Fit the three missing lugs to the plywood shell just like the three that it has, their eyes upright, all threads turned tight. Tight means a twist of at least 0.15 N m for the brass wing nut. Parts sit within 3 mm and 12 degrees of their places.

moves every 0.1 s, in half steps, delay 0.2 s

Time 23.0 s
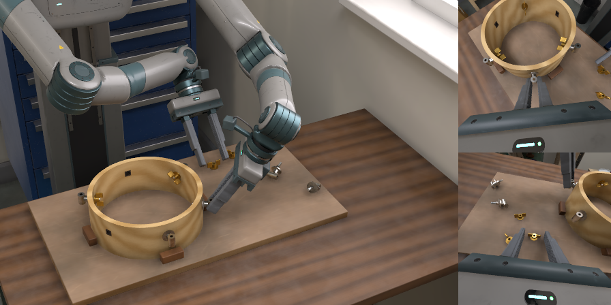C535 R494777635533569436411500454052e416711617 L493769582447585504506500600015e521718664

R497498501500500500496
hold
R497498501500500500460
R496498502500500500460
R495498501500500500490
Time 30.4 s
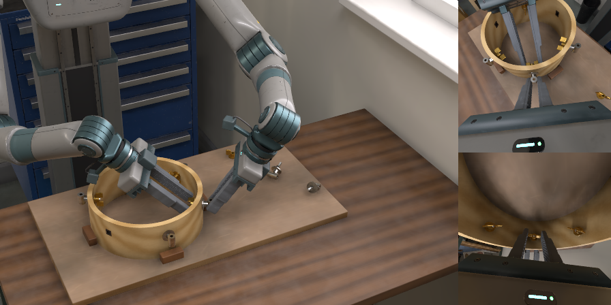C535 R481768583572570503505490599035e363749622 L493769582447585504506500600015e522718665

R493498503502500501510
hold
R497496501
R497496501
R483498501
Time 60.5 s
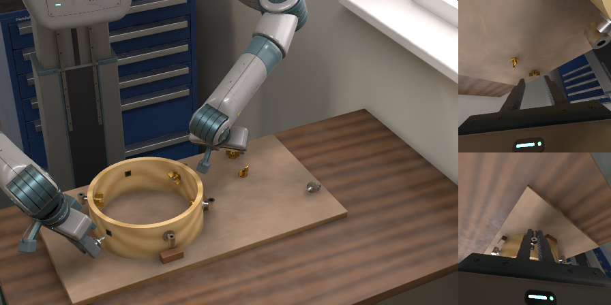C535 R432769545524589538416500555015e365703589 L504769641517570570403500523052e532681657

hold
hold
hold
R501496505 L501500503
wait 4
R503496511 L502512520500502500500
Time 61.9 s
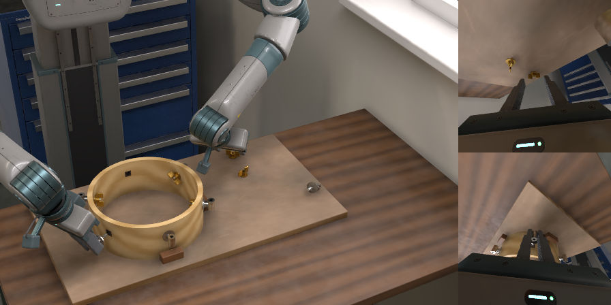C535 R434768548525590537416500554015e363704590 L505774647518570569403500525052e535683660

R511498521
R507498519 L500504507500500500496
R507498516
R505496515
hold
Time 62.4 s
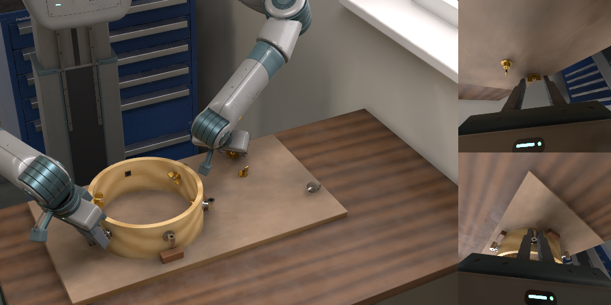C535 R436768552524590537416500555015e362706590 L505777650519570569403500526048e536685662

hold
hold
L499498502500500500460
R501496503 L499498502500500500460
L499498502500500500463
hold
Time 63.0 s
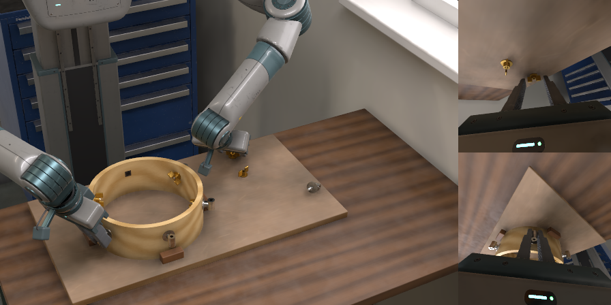C535 R437768553524590537416500555015e362707590 L505777650519569570403500526035e536685662

hold
hold
R501494505 L498486499497500501500
R502494508 L494472494492500505500
R503494511 L480446471480498514500e524452515
R503496511 L463424449467498524500
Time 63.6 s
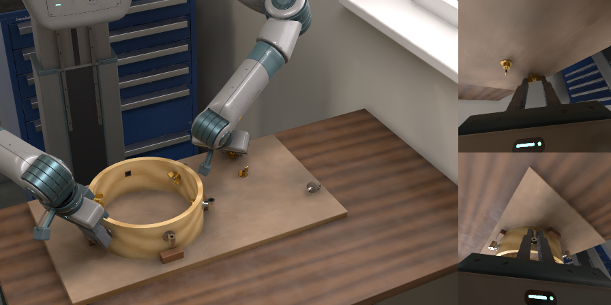C535 R437768553524590537416500555015e362707590 L505776649518570569403500526035e536684662

R503496511 L445410425457498532500
L433408410449500537500
R502496508 L425414400448500539500
L420422393446500540500
L414432387444500538500e514476516
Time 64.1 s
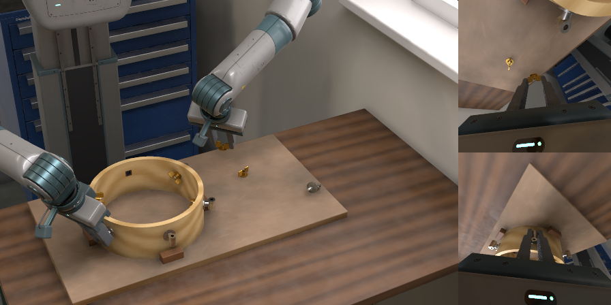C535 R438768554524590537416500555015e361707591 L497761636504587549404489527035e543672668

L407444383443500540500
R500496504 L404462381441500539500
L402482377441500539500
L400506379439500538500
L402526380439500538500e493576503
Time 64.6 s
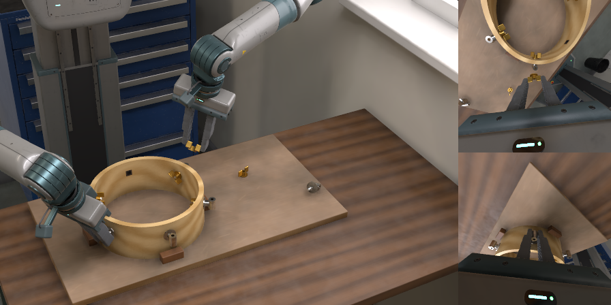C535 R438768554524590537416500555015e361707591 L479750612479597512409476534035e546671670

L407546383439500538500e490592505
L413560389440500536500e482606506
L421572396441500535500e475616506
L427574404444498531500
L443562424454498526500
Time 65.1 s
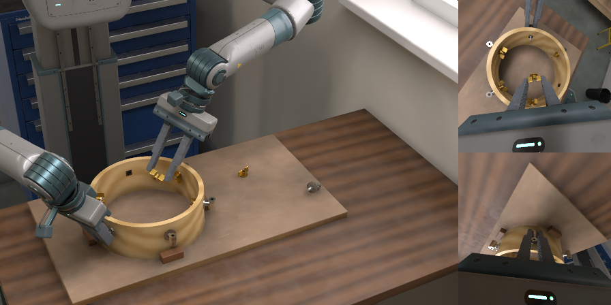C535 R438768554524590537416500555015e362707591 L460757588455586475416470546035e543688671

L458546446468498518500
L478526470482498510500
hold
hold
hold
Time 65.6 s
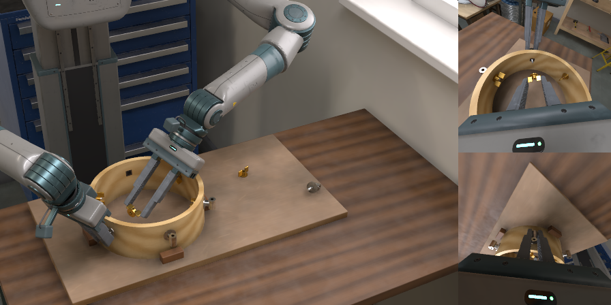C535 R438768554524590537416500555015e362707591 L451767574444569454420471553035e539702672

L498500503
hold
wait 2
R500496507 L485500486499500497500
R502496508 L471500471500500493500
L466500463
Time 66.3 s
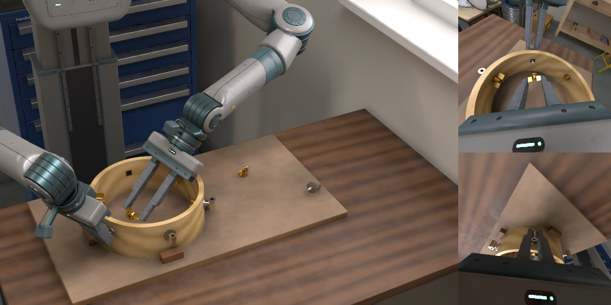C535 R438768554524590537416500555015e362707591 L451768574444569454420471553035e538702671

L471498466
L481498477
L486496484
L490496489
L492496493
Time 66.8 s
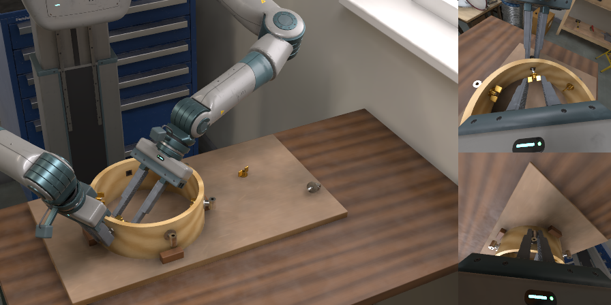C535 R438768554524590537416500555015e361707591 L445768567446571454420473553035e532702665

L494496494
hold
hold
hold
hold
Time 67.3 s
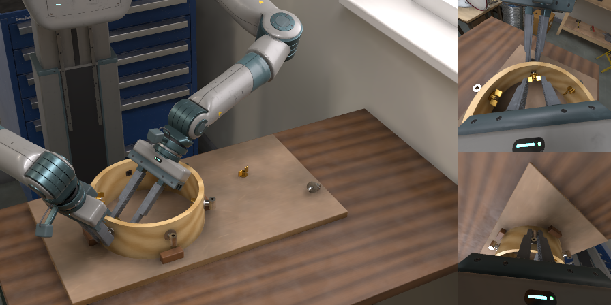C535 R438768554524590537416500555015e361707591 L444768565446570454420473553035e531702663

hold
hold
hold
L500498507
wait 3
L497498501
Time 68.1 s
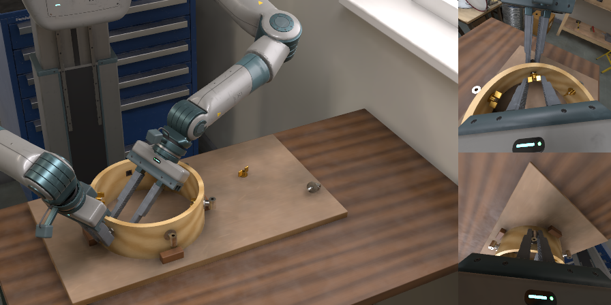C535 R438768554524590537416500555015e361707591 L444768565446570454419473553035e531702664

L495498497
L493496496
L493496496498500496500
L496498500491500488500
L497498501482500475500
L497498501478500468500e489492487
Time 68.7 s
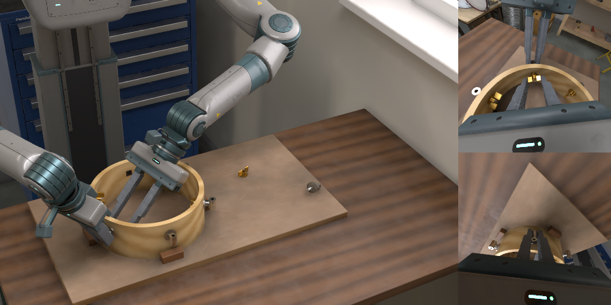C535 R438768554524590537416500555015e361707591 L444768564447571453419474553035e530702663

L499498502473500463500
L499498502474502461500
L499496502475502464500
L502496508483502473500
L504496512
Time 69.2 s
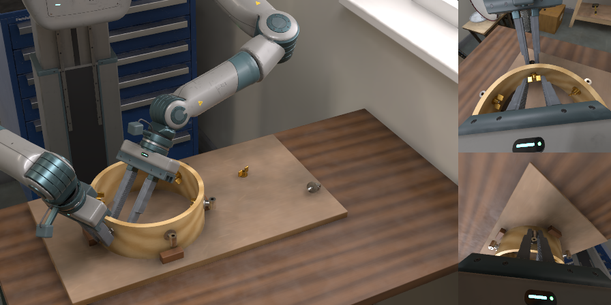C535 R438768554524590537416500555015e362707591 L444768564464573442416502554035e528703661

L505496515496502495500
hold
hold
hold
L503498511501500498510
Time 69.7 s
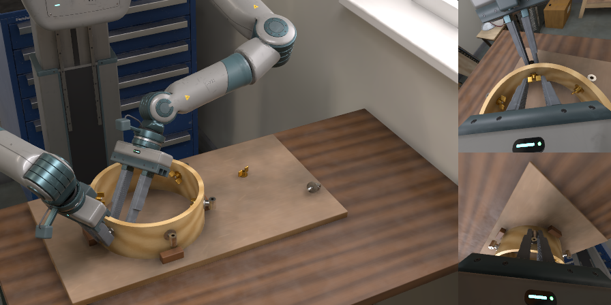C535 R438768554525589538416500555015e361707591 L444768564471572437417513554035e528704662

L501498510
L500498507
L501494503
L508496514
L516496528502500501500
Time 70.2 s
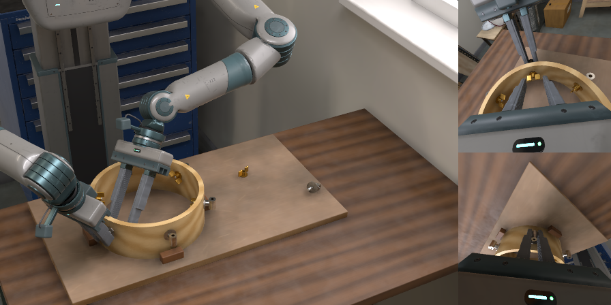C535 R438768554524590537416500555015e361707591 L445768565471572437417514554045e528704662

L511488532509500505500
L498480529515500509500e511466493
L486472522519500511500
L482474517520500510460
L481480507515500507460
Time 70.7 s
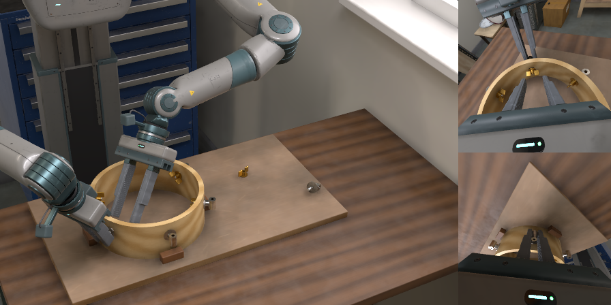C535 R438768554524590537416500555015e361707591 L446766569469574441417508555045e531701663

L485488498510500503463
L486494489
L488498486
L491498488
L492498493
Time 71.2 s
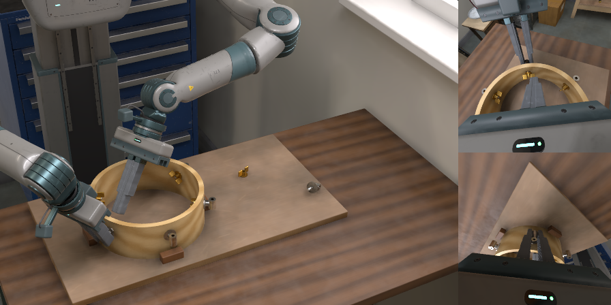C535 R438768554524590537416500555015e361707591 L442763569466578447416501555000e529697659

L489504503
L486516508
L488540512
L496556507
L506556501
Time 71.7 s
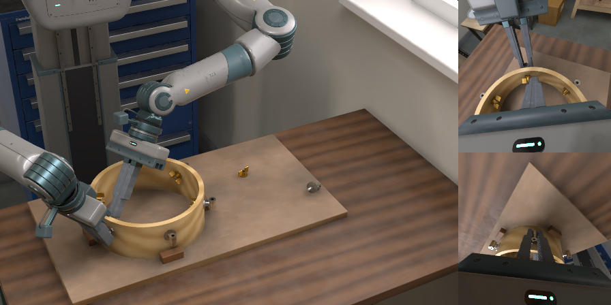C535 R438768554524590537416500555015e361707591 L440765568466578447416500555000e527699658

L516544493
L535522477
L553506467e508480498
L555492468
L543480475
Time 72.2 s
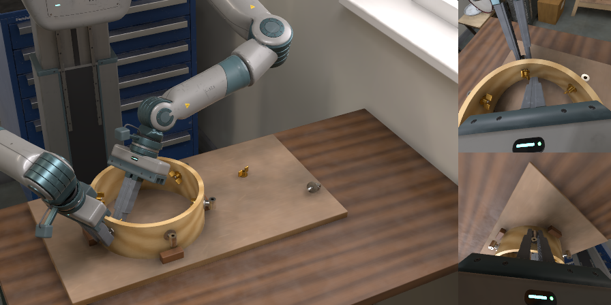C535 R438768554524590537416500555015e361707591 L442774566466578447416500555000e526703659

L522456487
L508438498
L494436506
L483448513
L459468524
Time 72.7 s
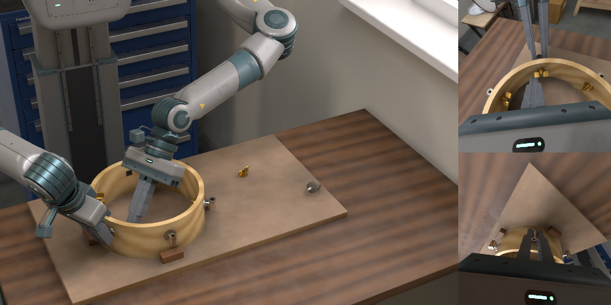C535 R438768554524589537416500555015e361707591 L449769562466578448416501555000e529696659

L445484537
L444500538
L455514531
L475540518e484530500
L489558510e485534502
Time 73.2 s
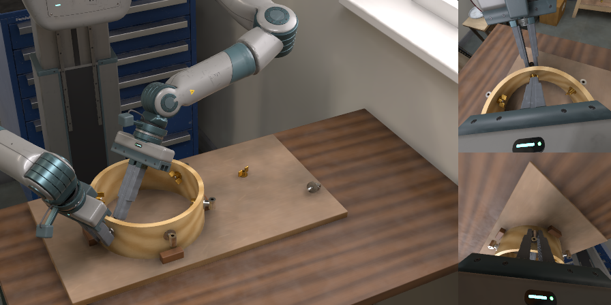C535 R438768554524590537416500555015e361707591 L442764567466578447416501555000e527697658

L503558499e487528502
L514546492
L537524478
L555506468
L555492468
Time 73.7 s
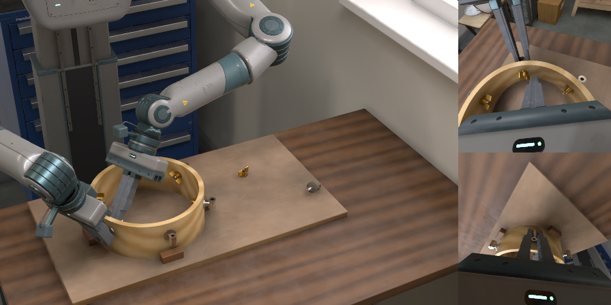C535 R438768554524590537416500555015e361708591 L440774567466578447416500555000e526702659

L543480475
L522456487
L509440496
L502444501
hold
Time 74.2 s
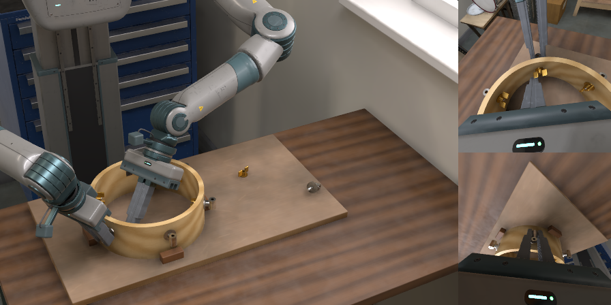C535 R438768554524590537416500555015e361707591 L449771562466578447416500555000e528697659

hold
hold
hold
hold
hold
L493490508
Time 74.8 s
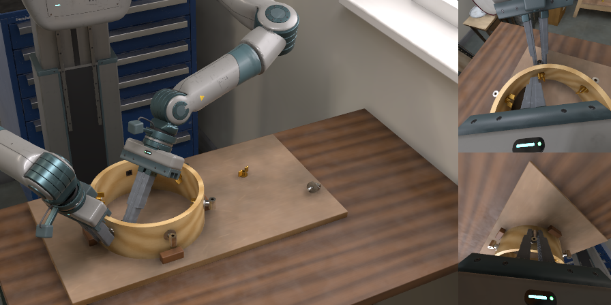C535 R438768554524590537416500554015e361707591 L449766562466578447416501555000e529695658

L483482513e495490492
L463482527e491498492
L447488538e486506492
L446502539e484516492
L455514531
L478540517
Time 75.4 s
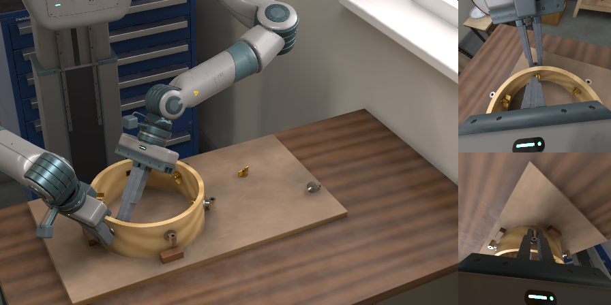C535 R438768554524589538416500554015e362707591 L444764565466578447416501555000e528695658

L490558508
L503558499
L514546492
L537524478
L555508468
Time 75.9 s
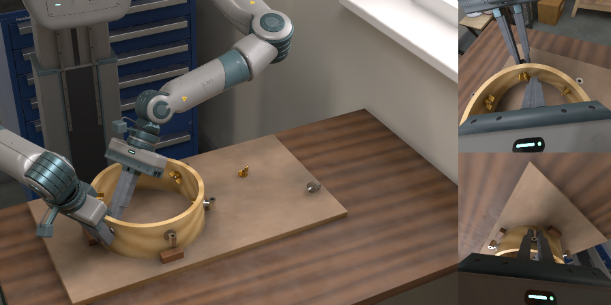C535 R438768554524590537416500555015e362707591 L440772568466578447416501555000e525702658

L555492468
L543480475
L522456487e510464495
L509438496e511458493
L495436504e509464494
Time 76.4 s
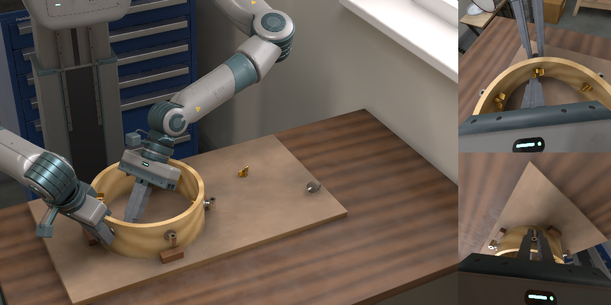C535 R438768554524590537416500555015e361707591 L448773562466578447416500555000e527698658

L481450512e501474491
L459468524
L445486537
L444500538
L456514530
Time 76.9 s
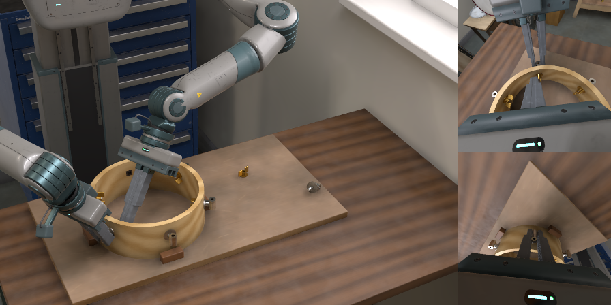C535 R438768554524589538416500554015e362707591 L446764564467578447416501554000e528693657

L475540518
L489558510
L502558501
L513546494
L535524477
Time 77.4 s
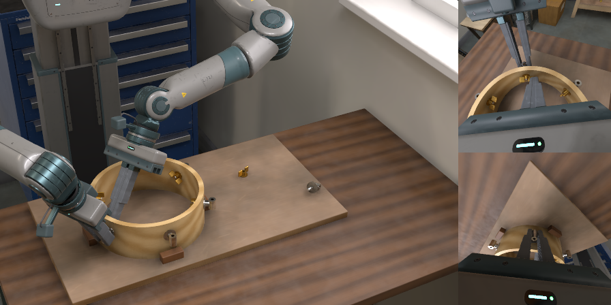C535 R438768554524590537416500555015e362707591 L439770568466578447416501555000e525700658

L553508467
L555492468
L543480475e509470494
L524456487
L510436495
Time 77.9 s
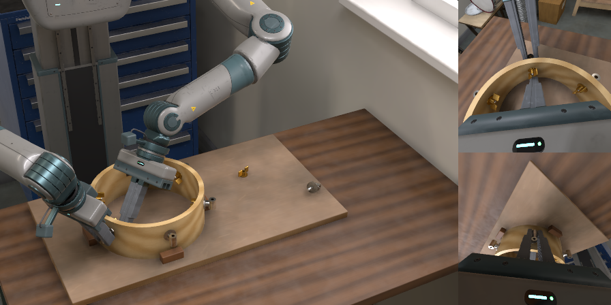C535 R438768554525589537416500555015e362707591 L447774563466578447416500555000e527699658

L493436503
L482448510
L459466522
L441480535
L445498537
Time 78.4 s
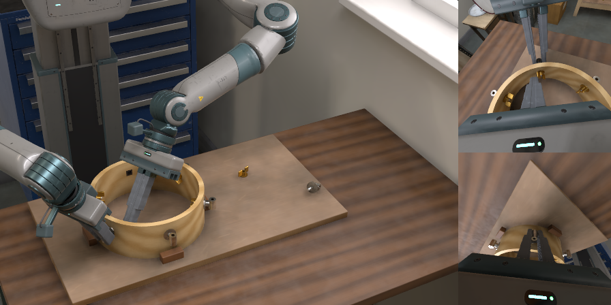C535 R438768554524589538416500554015e362707591 L448765562466578447416501555000e528693657

L454506530
L470512522
L486516512
L493516508
L494518506
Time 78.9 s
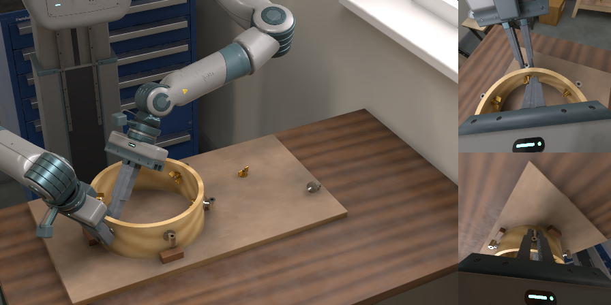C535 R438768554524589538416500555015e362707591 L440765567467578447416501554000e527696657

L497516505
hold
hold
hold
hold
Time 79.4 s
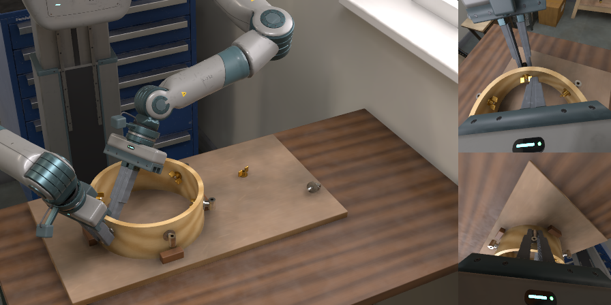C535 R438768554524590537416500554015e362707591 L439766567466577446416501555000e526698657

R500496504 L499504506500500500500
R500498504500500500512 L500498507
R498496503 L503498511e503492499
L507498516e509494505
L513498522e514496511
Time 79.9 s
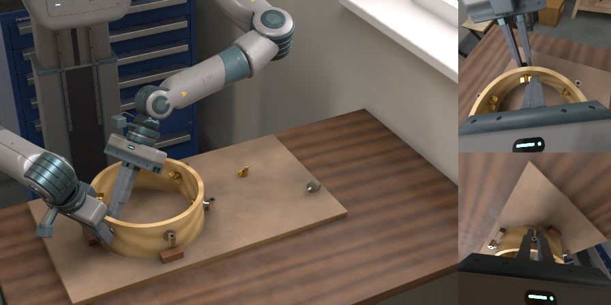C535 R438768555524589538416500554027e362707591 L439766568466577446416501555000e527698658

R497494501 L517496527e518498516
R497490501 L517488527e519492514
R497484498 L521476527501500498532
R492474493 L547456531504500498500
R492462490498500499505 L577438540506502494500
